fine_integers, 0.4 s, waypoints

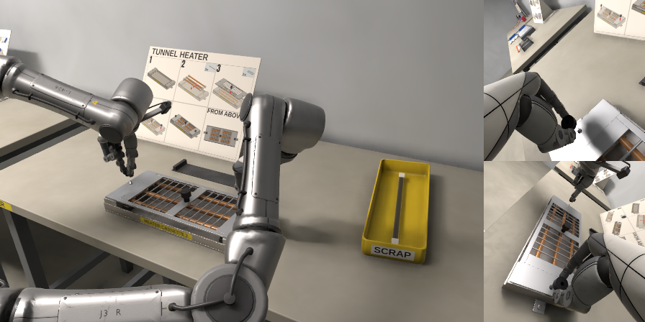R 621 -428 78, 1 0 -100, 26 97 0, 9, tips 16 33 134, 17 67 135, 7 48 68, -11 46 60. L 639 -62 78, 0 0 -100, -26 -97 0, 9, tips 16 -33 134, 17 -67 135, 7 -48 68, -11 -46 60. Base. Camera -97 -836 605, 76 46 -46, 48 -87 -6
62121,-42845,7786,4088,31069,8,910,1562,3265,13401,1739,6743,13528,722,4848,6780,-1093,4636,5997,63918,-6192,7769,31118,-4101,-37,906,1561,-3253,13386,1656,-6722,13529,706,-4835,6786,-1089,-4633,6032,0,0,0

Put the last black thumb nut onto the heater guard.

62103,-42254,6790,2873,31305,37,0,1760,4954,12902,1950,5146,13010,720,4827,6756,-1090,4595,6011,64095,-6697,6851,31263,-2876,-55,0,1562,-4254,13079,1856,-5625,13230,701,-4842,6785,-1087,-4637,6025,-7,9,1
